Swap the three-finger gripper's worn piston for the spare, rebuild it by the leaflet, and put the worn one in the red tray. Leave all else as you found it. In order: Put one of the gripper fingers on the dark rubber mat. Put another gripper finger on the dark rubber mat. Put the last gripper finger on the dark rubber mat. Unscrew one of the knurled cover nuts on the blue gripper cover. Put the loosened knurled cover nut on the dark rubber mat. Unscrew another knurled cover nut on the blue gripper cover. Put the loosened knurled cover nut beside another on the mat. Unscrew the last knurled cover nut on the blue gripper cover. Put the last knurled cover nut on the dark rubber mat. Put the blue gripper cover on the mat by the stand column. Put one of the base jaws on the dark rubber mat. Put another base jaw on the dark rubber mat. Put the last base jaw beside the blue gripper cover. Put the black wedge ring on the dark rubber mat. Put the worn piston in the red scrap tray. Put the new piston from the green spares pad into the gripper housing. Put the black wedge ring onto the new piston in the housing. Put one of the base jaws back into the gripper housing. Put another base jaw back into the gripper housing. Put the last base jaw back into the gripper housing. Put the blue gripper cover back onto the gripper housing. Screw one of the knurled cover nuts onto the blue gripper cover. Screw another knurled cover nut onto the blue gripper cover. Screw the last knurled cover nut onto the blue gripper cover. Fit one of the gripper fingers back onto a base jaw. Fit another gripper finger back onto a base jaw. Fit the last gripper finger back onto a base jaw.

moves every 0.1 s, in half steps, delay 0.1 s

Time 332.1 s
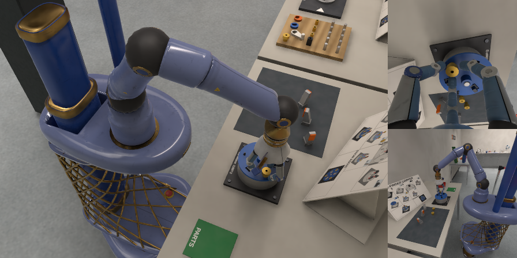C552 R547712383500600500440500580031t500477647i521512647m480512647e475613388

R500500500500476498500
hold
hold
R500500500500504500500t500503500i497498500m503498500
Rt500505500i495497500m505497500
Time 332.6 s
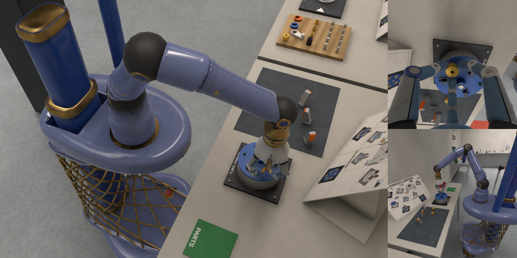C552 R547712383501600500432501574030t500477647i520512647m480512647e474613388

R500498500500504500500t500505500
R500498500500508500500t500505500i495497500m505497500
R500500500500520500500t500503500i499499500m503498500
R500500500500536500500t500508496i488493494m511493494
R500500500502564500500t500516491i478487486m521487486
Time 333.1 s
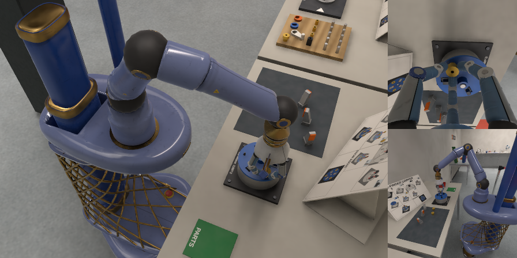C552 R547712383501600500445501583021t500482647i517509647m484510647e474612389

R498500500502592500500t500517490i477487485m522486485
R498498500500604502500
R500498500500606502500t500519490i476487484m522484484
R500498500500606500500t500521489i474486482m525483482
R498498498500606500500t500522488i472485481m526482481
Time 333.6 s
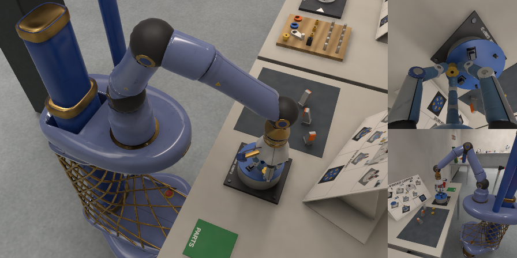C552 R547712383500600500536500593018t500483646i515509646m486510646e477609396

R498498498500606500500
R498498500500606500500t500521488m526482480
R498498500500606500500e504496514
R498498500500604500500
R498498498502606500500
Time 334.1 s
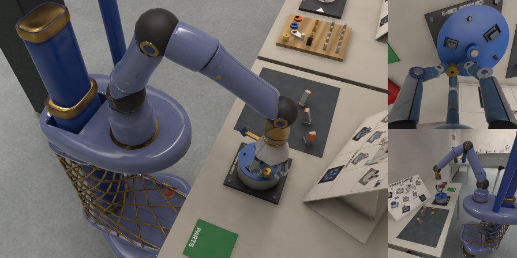C552 R547712383501600500598500520018t500483646i515509646m486510646e479608401

R498498498500606500500m525481480
R498496500500606500500
R498496500500606500500
R498498498500606500500
R498496498500602500500
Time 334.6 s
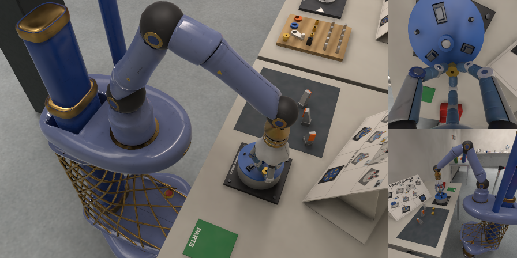C552 R547712383500600500569500428018t500483646i515509646m486510646e482607407

R498496498500584500500
R498496500500562500500i472485480m524480481
R498496500500552500500
R498496498498550500500
R498496498498550500500
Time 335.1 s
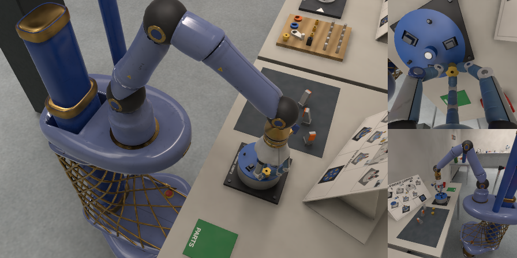C552 R547712383500600500513500401018t500483646i515509646m486509646e483607410

R498496500500550500500
R498496500500550500500
R498496500500552500500
R498496500500550500500
R498496498500550500500
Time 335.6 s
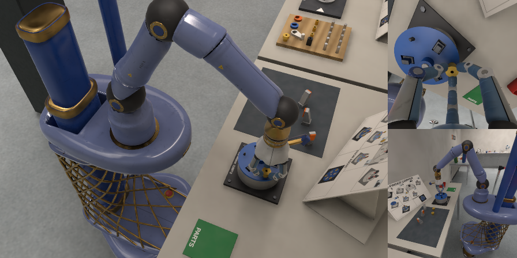C552 R547712383500600500466500406018t500482646i515509646m486508646e484607412

R498496500500552500500
R498496500498552500500
R498496500498550500500t500520490i476487484m521482484
R498496500500550500500t500521488i475486482m523482482
R498496498500550500500t500519490i477488485m520483485
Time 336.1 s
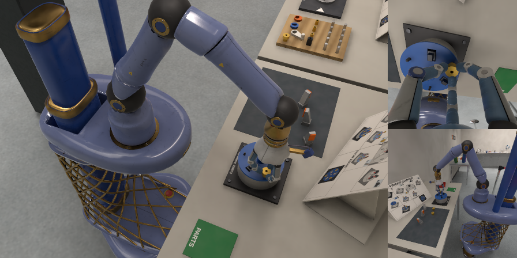C552 R547712383500600500429500430018t500482646i515508646m486508646e485607414

R498496498500550500500t500516492i481490488m516485488
R500496500500552500500t500519490i478489486m519484486e500500502
R500496500500552500500t500521489i476488484m522482484
R500496498498552500500t500523487i473486481m524481481
R500496498498548500500m524480481
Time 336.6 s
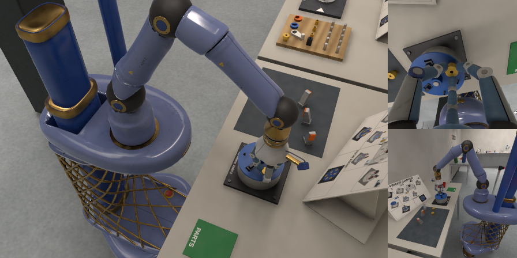C552 R547712383500600500404500471018t500482646i515508646m486509646e486607415

R500496498500536500500
R500500500500486500500i473488481m523479481
hold
hold
hold
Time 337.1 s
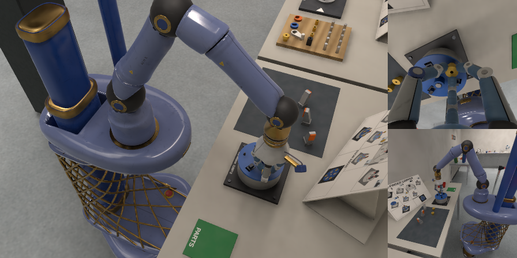C552 R547713383500600500402500478018t500482646i514508646m485508646e486607416

hold
Rt500514493i483491490m515488490
R500498500t500502499i497498499m503498499
Rt500499500i501500500m499500500
Rt500499500i501501500m499500500
R500498500500498500500t500498500i501501500m499500500
R500496500i501501499m498501499
R500478500t500492500i507504500m492504500
R500462504500496500500t500492500i508505500m491505500
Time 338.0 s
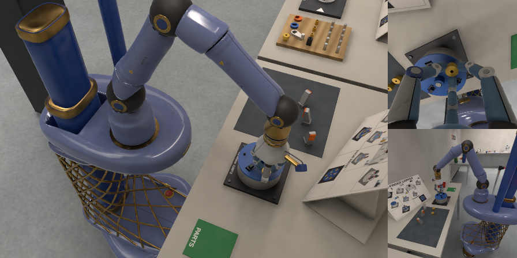C552 R547711383500600500403500477025t500479646i517510646m483510646e486607416

R508460520500474500500t500494500m493504500
R515468542500450500500m497502500
R522482563500424502500
R528496577500406502500
R530508583502402500500
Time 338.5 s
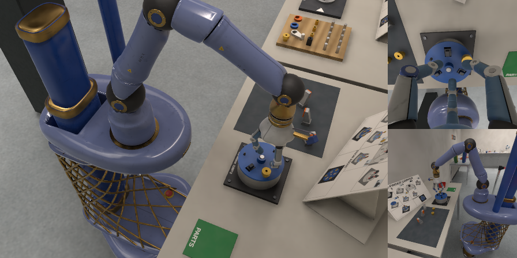C552 R552704396499600499429499430041t500472646i525515646m475514646e483605419

R528514583502400500500
R528520583502400500500
R530524583502400500500
R528526585502398500500
R528528585500398500500
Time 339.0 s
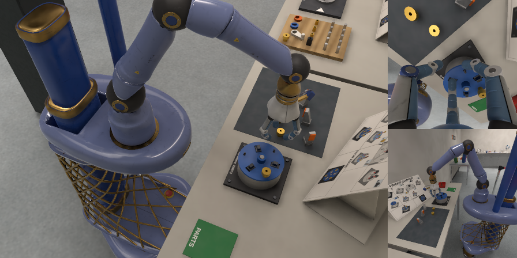C552 R559709416499600500507500400041t500472646i525515646m475514646e487607421

R528530583500400498500
R530534583502400500500
R528538581502402500500
R526540577502406500500e544532499
R519538560502428498500
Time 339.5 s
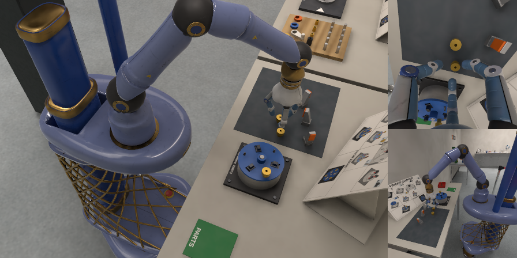C552 R567718439499600499585500447041t500471646i525515646m475514646e497613423

R513532538502454498500
R506518518500478498500
R502506504500494500500
hold
hold
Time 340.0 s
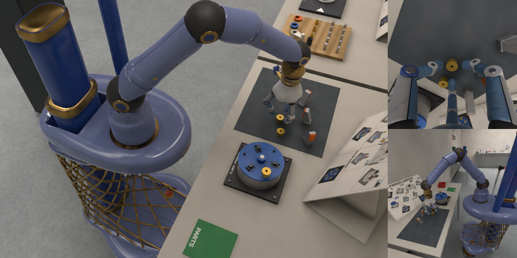C552 R569724446500600500597500476041t500472646i525515646m475514646e504619424

R498510500t500502500i498499500m502499500
R498520500t500504500i496497500m504498500
R498524500t500504500
R498520500t500504500i496497500m504498500
R500512500t500504500i496498500m504498500
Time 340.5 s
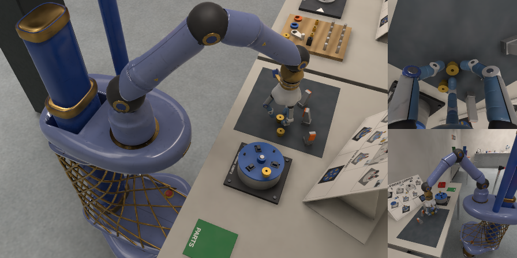C552 R569728446500600500597500475034t500475646i522512646m478513646e505620424

Rt500504500i496498500m504498500
Rt500504500i496498500m504498500
Rt500504500i496498500m504498500
Rt500504500i496498500m504497500
Rt500502500i500500499m504497500
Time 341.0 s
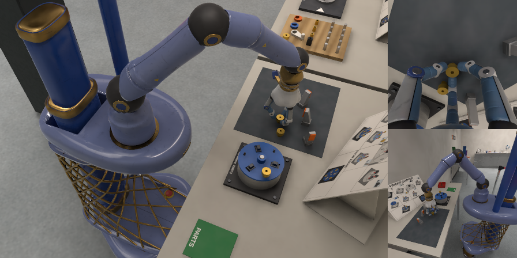C552 R569729446500600500597500475023t500481646i517510647m483510647e506620424

Rt500502499i496497498m503498498
Rt500506497i491495495m508495495
R498496498500498500500t500507497i489494495m509495495
R494482492500488500500t500507497
R488466484500472500500i491495496
R473458465500442500500
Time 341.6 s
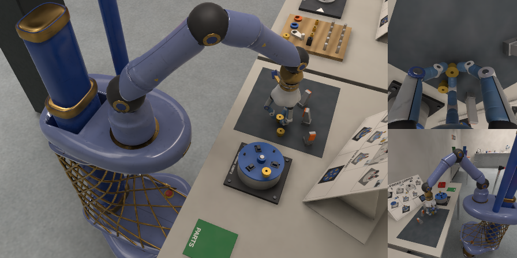C552 R568726445500600500598500482020t500482646i516509646m485509646e503618422

R459456449500414500500t500507497i490495496
R454458439500398500500t500508496i489494495m510494495
R452462439500394502500t500509496i488494494m512493494
R452464437500394502500t500510495i487493493
R452466437500392502500m513493493
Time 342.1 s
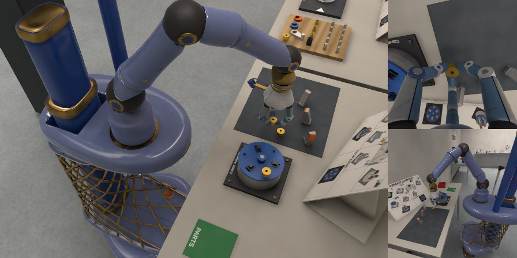C552 R557715431501600500578499562020t500482646i516509646m484509646e488609411

R450470437500392502500e441482461
R452472437498392500500t500509496
R452474437498392500500
R452476437500392502500
R452480439500394502500
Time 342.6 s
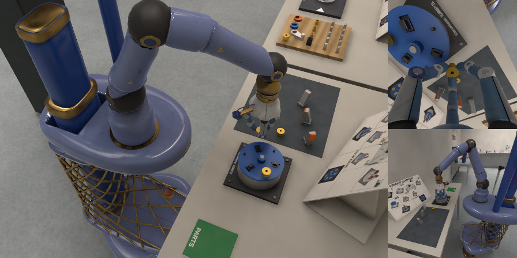C552 R543707413501600500488500599019t500483646i515509646m485509646e471604403

R453486441498398502500
R463496453498420502500e465500475
R477504469500446502500
R488506484500472500500
R496502496500492500500
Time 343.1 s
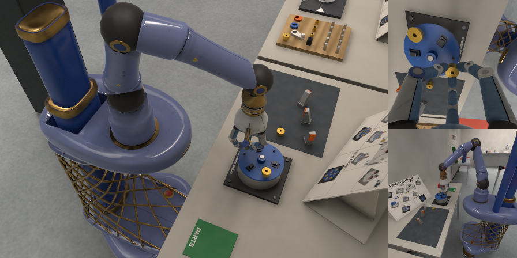C552 R534706401500600500426500567019t500482646i515509646m485509646e462604399

hold
hold
hold
R500504500
R502508500
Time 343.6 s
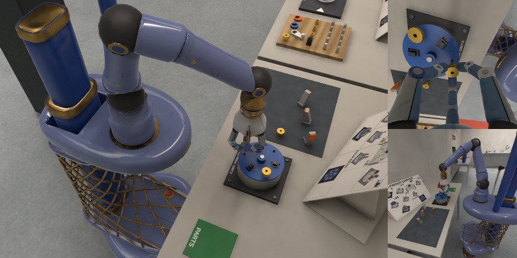C552 R534706401500600500424500565019t500482646i515509646m485509646e462604398

R502510500
R500510500
R498510500
R500510500
R500510500
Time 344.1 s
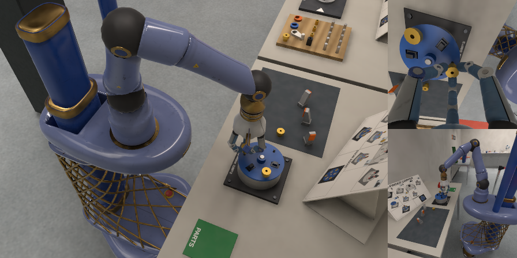C552 R534709401500600500424500565019t500483646i515509646m485509646e463605397

R500508500
R500508500
R500508500t500507497i490496496m510494495
R500506500t500506498i491496497m509495496
Ri491496496
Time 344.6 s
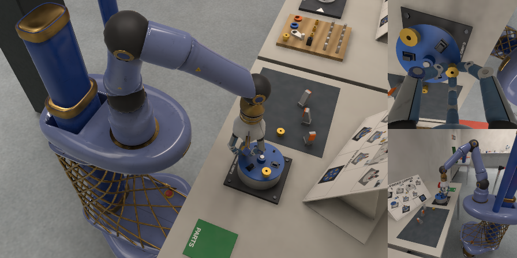C552 R534712401500600500424500565020t500482646i516509646m485509646e465606395

R500500500t500507497i489495495m510494495
R500500500t500508496m511494494
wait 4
R500500500500516500500t500507497i490495495m509494495
R500500500500536500500m510494495
R500500500500566500500i489495495
R500500500500594500500
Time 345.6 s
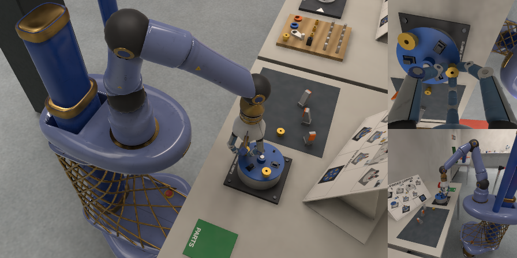C552 R534712401500600500437500578020t500482646i516509646m485509646e465605399

R500500500500608500500t500508496i488495494m511493494
R500500500500608500500t500510496i487494493m513492493
R500500500500608500500t500511495i485493492m514491492
R500498500500608500500m515491491
R500498500500610500500t500511495
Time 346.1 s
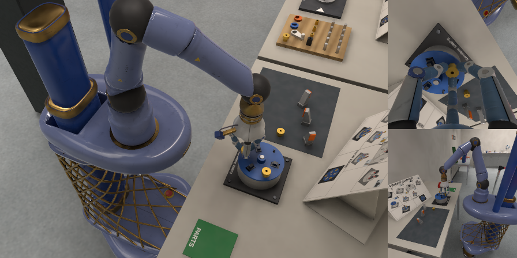C552 R534712401500600500523500597019t500483646i515509646m485509646e467603406

R500500500500610500500
R500500500500608500500
R500498500500606500500
R500498500502608500500
R500500498502608500500
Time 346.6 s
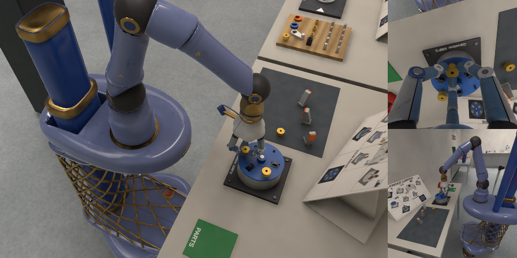C552 R534712401500600500598500521019t500483646i515509646m485509646e469601412

R500498498500610500500
R500498500498608500500
R500498500500608500500
R500498500500608500500
R498498500500608500500e500500502
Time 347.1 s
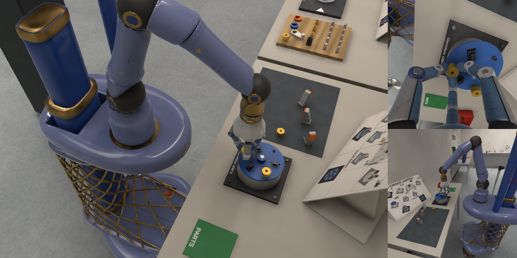C552 R534712401500600500575500433019t500483646i516509646m485510646e469601414

R498498498500608500500
R498498498500608500500i483493492m514490492
R498498500500608500500
R498498500498608500500
R498498500498610500500
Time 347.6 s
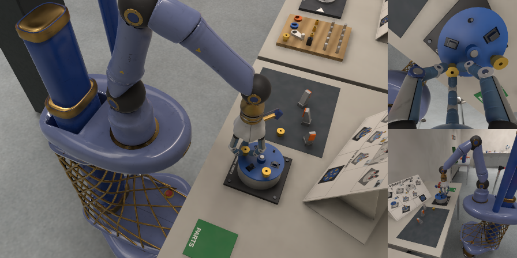C552 R534712401500600501482501402019t500482646i516509646m485509646e470601416

R498498500500610500500
R498498500500608500500
R498498500500608500500
R498498500500602500500
R500498500500562500500
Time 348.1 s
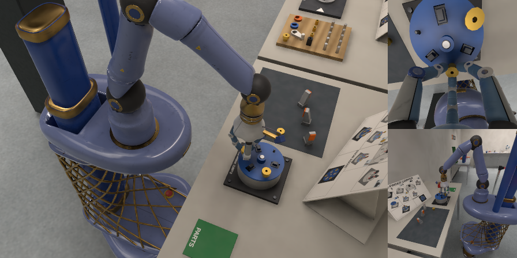C552 R534712401500600500406500466019t500482646i515509646m485509646e471601418

R500498500500522500500
hold
hold
R500498500500498500500t500506497i492497496m508495496
R500498500500494500500t500499500i499500500m501500500
